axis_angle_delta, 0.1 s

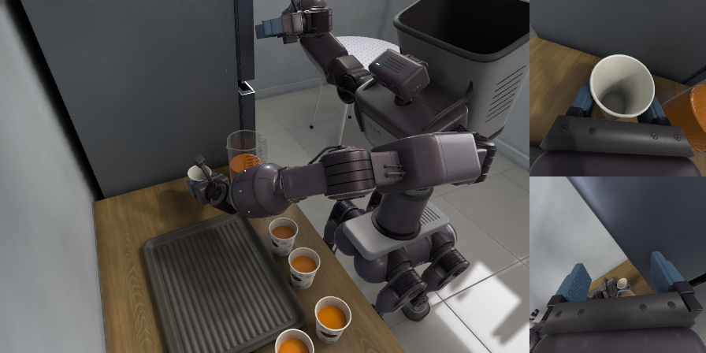R 498 -291 459, 98 -16 -7, -18 -90 -39, 94. L 769 -150 86, 18 -92 -35, -98 -19 0, 61. Camera 916 635 777, -32 -69 -65, -91 41 0

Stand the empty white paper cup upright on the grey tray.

right position: 0.0 0.0 0.0
left position: 0.9 3.4 0.2; rotation: 0.03 0.06 1.00 7.5; gripper: 6.2
